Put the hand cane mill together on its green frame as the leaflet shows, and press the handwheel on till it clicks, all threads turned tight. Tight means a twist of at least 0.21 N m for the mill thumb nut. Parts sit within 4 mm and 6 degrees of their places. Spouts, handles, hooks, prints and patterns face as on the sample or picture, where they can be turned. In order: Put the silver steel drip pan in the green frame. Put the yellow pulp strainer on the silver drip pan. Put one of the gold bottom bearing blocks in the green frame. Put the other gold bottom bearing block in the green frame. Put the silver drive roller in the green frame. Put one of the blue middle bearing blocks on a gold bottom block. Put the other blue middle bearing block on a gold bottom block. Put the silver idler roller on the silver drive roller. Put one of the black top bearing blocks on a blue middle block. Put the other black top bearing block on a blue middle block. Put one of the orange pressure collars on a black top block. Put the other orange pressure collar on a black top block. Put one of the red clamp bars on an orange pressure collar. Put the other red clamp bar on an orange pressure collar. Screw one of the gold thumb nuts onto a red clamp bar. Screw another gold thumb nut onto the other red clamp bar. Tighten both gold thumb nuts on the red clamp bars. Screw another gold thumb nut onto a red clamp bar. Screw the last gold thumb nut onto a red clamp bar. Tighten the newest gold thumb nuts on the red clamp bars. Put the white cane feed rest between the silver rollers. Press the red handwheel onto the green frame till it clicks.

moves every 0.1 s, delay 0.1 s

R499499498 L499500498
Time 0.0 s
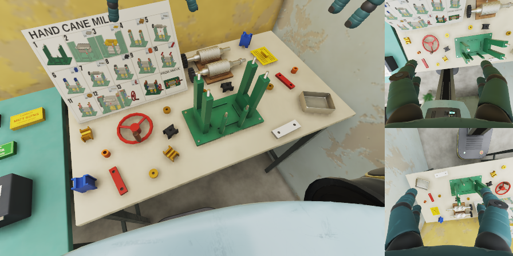C561 R569534316500600500402500478111t519434631i519566631m481566631r481434631e604502252 L483540333500600500598500522112t519566631i519434631m481434631r481566631e438502272

R499500498
Re501498501 Le499497501
Re503495501 L499500499e497493501
R499500499e504492501 Le496489502
Re506489501 Le494486502
Re506487501 Le493483502
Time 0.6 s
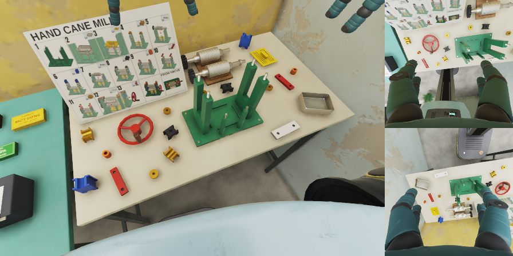C561 R568536316500600500402500478111t519434631i519566631m481566631r481434631e605502252 L483543333500600500598500522112t519566631i519434631m481434631r481566631e438502272

Re507485501 L499500498e493480503
Re508484501 Le493478503
Re508483501 Le493478503
Re507482501 Le494478504
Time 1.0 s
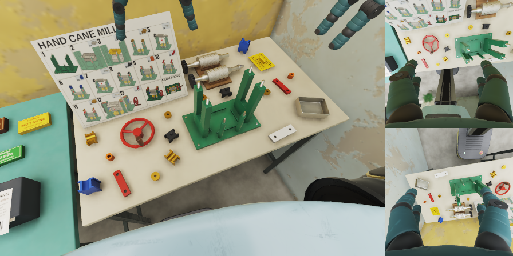C561 R569543316500600500402500478111t519434631i519566631m481566631r481434631e607505252 L483550333500600500598500522112t519566631i519434631m481434631r481566631e435503273

Re507483501 Le495479504
R499499498e506484502 Le496481504
Re505486502 L499499498e497483503
Re504488501 Le497486503
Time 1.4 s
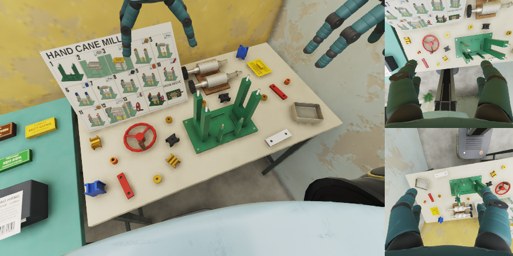C561 R568552316500600500402500478111t519434631i519566631m481566631r481434631e610508253 L483559333500600500598500522112t519566631i519434631m481434631r481566631e433504274

R499498498
Re502493501 L499498498e499493502
hold
L499498499
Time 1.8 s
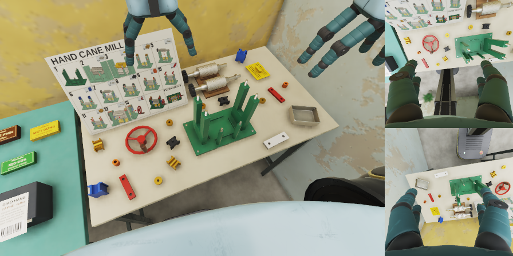C561 R568556316500600500402500478111t519434631i519566631m481566631r481434631e611509253 L483563332500600500598500522112t519566631i519434631m481434631r481566631e433505274

hold
hold
R500499499
R501498500501498500500
R505498502502495501500
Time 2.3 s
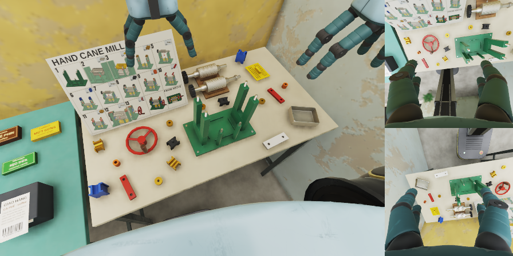C561 R569557316500600500402500478111t519434631i519566631m481566631r481434631e611510253 L483564333500600500598500522112t519566631i519434631m481434631r481566631e432505275

R511497506503491502500e505507498
R518497509504486503500e507511497
R524497512505480503500e509515497
R530498515506475503500e512520498
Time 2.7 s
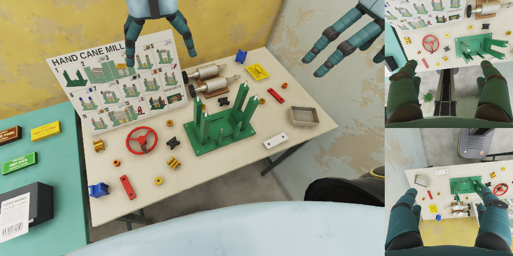C561 R572557318498600502405498470111t519434631i519566631m481566631r481434631e613512252 L483564333500600500598500522112t519566631i519434631m481434631r481566631e433505275

R536500517507470503500e513524498
R540503518508465503500
R543507519509461502500
R544512520509457500500e513532505
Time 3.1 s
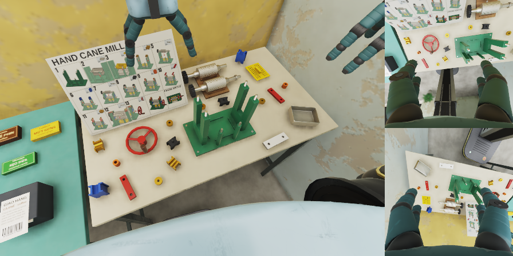C561 R583557324491599508419497441111t519434631i519566631m481566631r481434631e617519251 L483564333500600500598500522112t519566631i519434631m481434631r481566631e432505275

R544518521510453498500e512535509
R542524521509449497500e511538513
R538528521509446495500e508536518
R534531522508444494500e505533520
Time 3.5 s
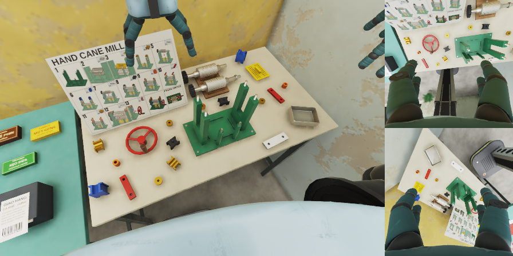C561 R597562331485598512459505409111t519434631i519566631m481566631r481434631e621531253 L483564333500600500598500522112t519566631i519434631m481434631r481566631e432505275

R529533522508443492500e503533523
R524533522507442492500e500529526
R519531521506442491500e498523527
R515528521504443490500e495518529
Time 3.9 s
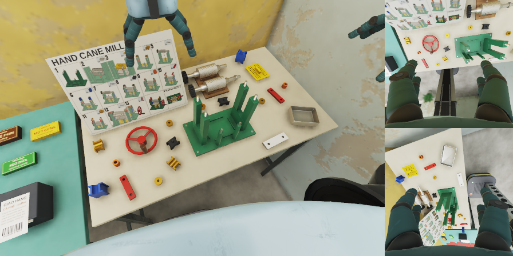C561 R608573339483598511522514404111t519434631i519566631m481566631r481434631e622541259 L483564333500600500598500522112t519566631i519434631m481434631r481566631e432505274

R512525520503445490500e493515528
R510521519502449490500e492512527
R508516517501453490500e492510525
R507512515500458491500e492505523 Le502501502
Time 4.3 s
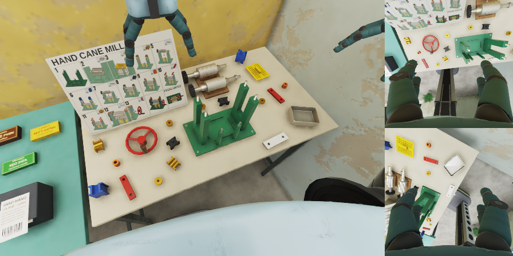C561 R613582345488599505576512436111t519434631i519566631m481566631r481434631e620547268 L483564332500600500598500522112t519566631i519434631m481434631r481566631e432505274

R506508512499463492500
R505504510499470493500
R503502507499477494500
R502500504500484496500
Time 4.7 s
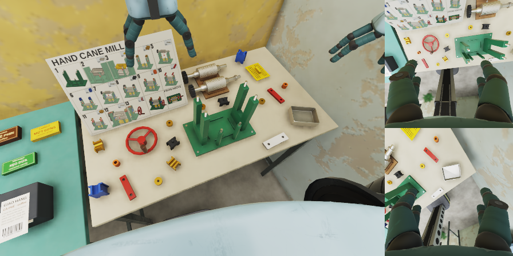C561 R615585350495600501596505471111t519434631i519566631m481566631r481434631e618548275 L483564332500600500598500522112t519566631i519434631m481434631r481566631e432505274

hold
R500499500
R499499499500499499500
hold
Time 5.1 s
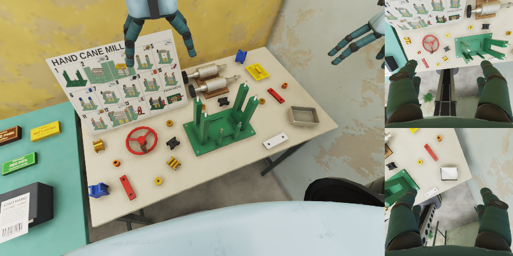C561 R616586352499600500599501489111t519434631i519566631m481566631r481434631e617548277 L483564332500600500598500522112t519566631i519434631m481434631r481566631e432505274

hold
hold
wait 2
R499498497
hold
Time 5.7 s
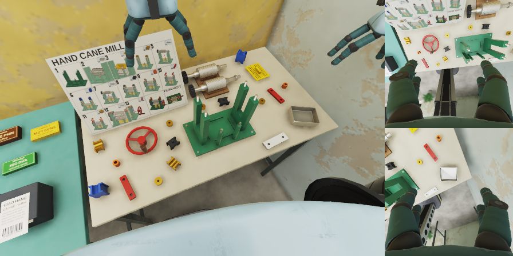C561 R616586352500600500599500489111t519434631i519566631m481566631r481434631e617549277 L483564332500600500598500522112t519566631i519434631m481434631r481566631e432505274

R498498497
hold
R499499498
hold
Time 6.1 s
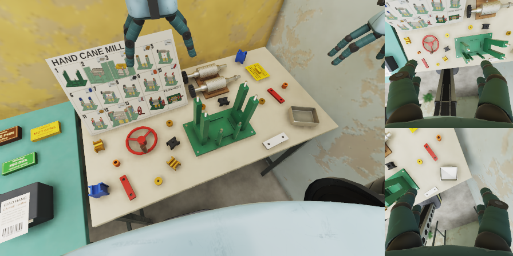C561 R616585351500600500599500489111t519434631i519566631m481566631r481434631e617548277 L483564332500600500598500522112t519566631i519434631m481434631r481566631e432505274

hold
R499506498
R499514499
R499531499
R499546499
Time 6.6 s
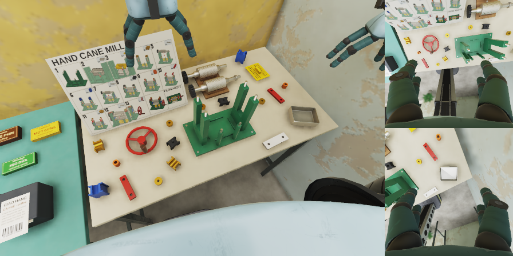C561 R616588351500600500599500489111t519434631i519566631m481566631r481434631e618549276 L483564332500600500598500522112t519566631i519434631m481434631r481566631e432505274

R499562499
R500572498
R500577498
R499579498
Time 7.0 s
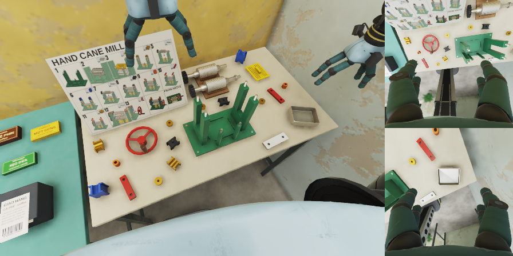C561 R616609352500600499599500489111t519434631i519566631m481566631r481434631e618551275 L483564332500600500598500522112t519566631i519434631m481434631r481566631e432505274

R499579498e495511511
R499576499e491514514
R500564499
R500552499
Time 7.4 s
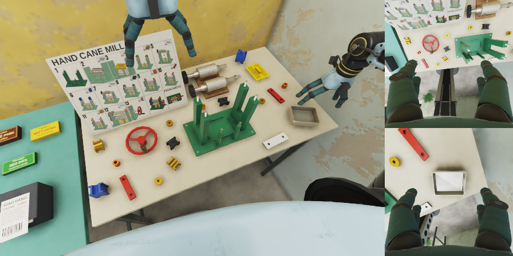C561 R616635352500600499599500489111t519434631i519566631m481566631r481434631e616555278 L483564332500600500598500522112t519566631i519434631m481434631r481566631e432505274

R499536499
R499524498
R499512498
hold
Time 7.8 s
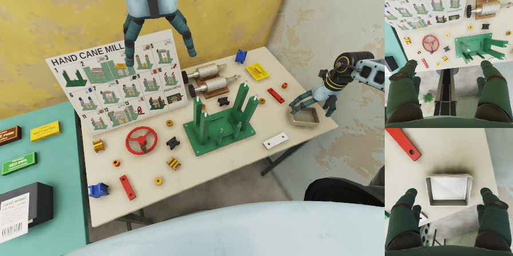C561 R616647351500600499599500489111t519434631i519566631m481566631r481434631e614559282 L483564332500600500598500522112t519566631i519434631m481434631r481566631e432505274

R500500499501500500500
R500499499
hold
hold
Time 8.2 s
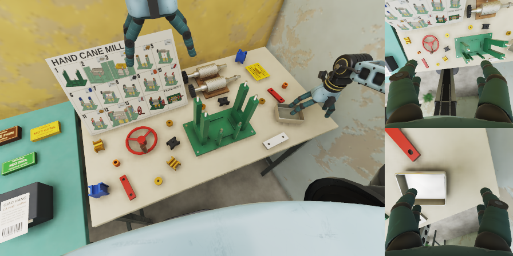C561 R616648352500600500599500489111t519434631i519566631m481566631r481434631e614559282 L483564332500600500598500522112t519566631i519434631m481434631r481566631e432505274

hold
R498492499
R495484500
R484479502
R472480505500501500500
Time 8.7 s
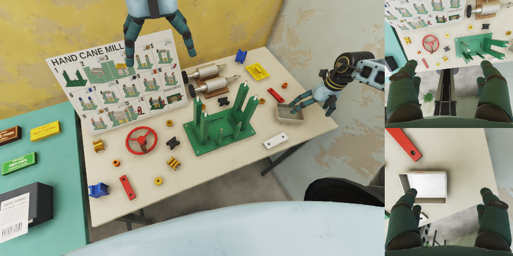C561 R615645352500600500599500489111t519434631i519566631m481566631r481434631e614559281 L483564332500600500598500522112t519566631i519434631m481434631r481566631e432505274

R464493507
R462508508
R472516506
R484517502
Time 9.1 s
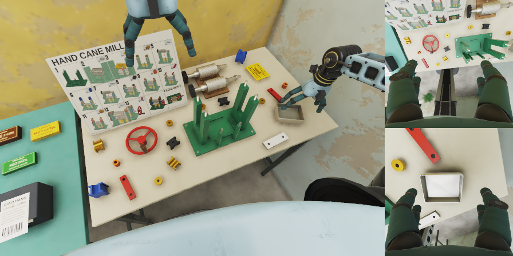C561 R605644355500600500599500488111t519434631i519566631m481566631r481434631e613559283 L483564332500600500598500522112t519566631i519434631m481434631r481566631e432505274

R494511499
R498506498
hold
L499500498
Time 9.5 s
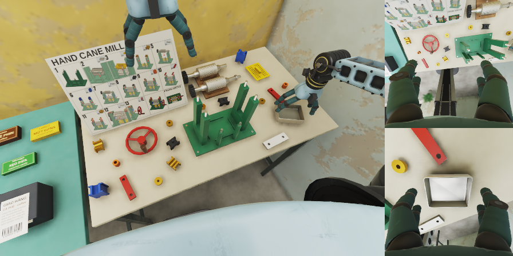C561 R602648355500600500599500488111t519434631i519566631m481566631r481434631e611561285 L483564332500600500598500522112t519566631i519434631m481434631r481566631e432505274

hold
hold
hold
R499504499
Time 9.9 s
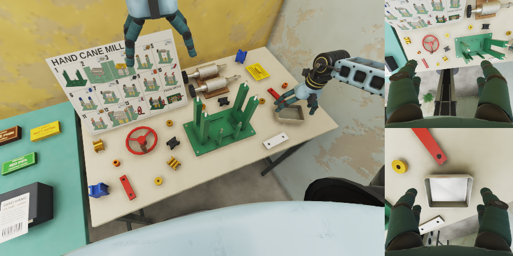C561 R602648355500600500599500488111t519434631i519566631m481566631r481434631e611561285 L483564332500600500598500522112t519566631i519434631m481434631r481566631e432505274

R499510500500501500500
R498517500
R499520500t500505500i500495500m500495500r500505500
R498518499
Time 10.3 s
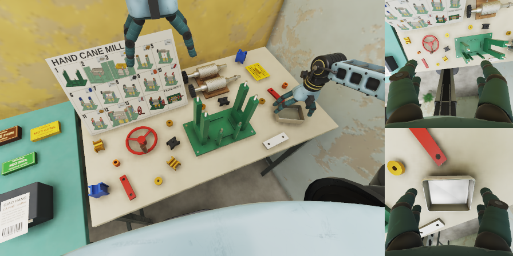C561 R602652355500600500599500487111t519434631i519566631m481566631r481434631e610562287 L483564332500600500598500522112t519566631i519434631m481434631r481566631e432505274

R499513499t500505500
R499507498t500504500i500496500m500496500r500504500
Rt500505500i500496500m500496500r500504500
Rt500499500i500499500m500499500r500502500
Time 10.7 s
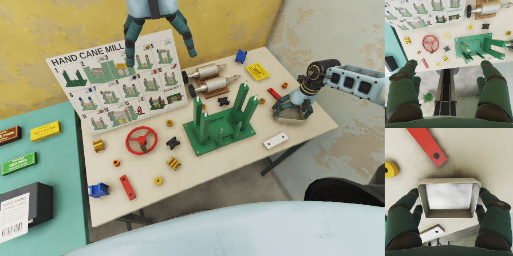C561 R602656355500600500599500487103t519441631i519560631m481560631r481440631e609564288 L483564332500600500598500522112t519566631i519434631m481434631r481566631e432505274

Rt500508502i500487503m500487503r500513503
Rt500518503i500472504m500472504r500527504
Rt500526502i500461501m500461501r500538501
R500493499m500462501
R499484499
R498467499
